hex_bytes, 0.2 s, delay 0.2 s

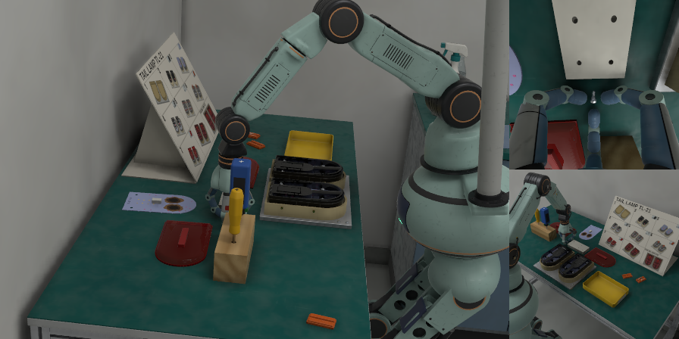R -13 867 1642, 0 100 0, 80 0 -60, 24, tips 0 -20 132, 17 10 133, -17 10 133. Base. Camera 871, 3 40 91, 100 -6 0

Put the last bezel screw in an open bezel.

800800808800800800D648008217FF7E57F37FE81D7F8805800800800
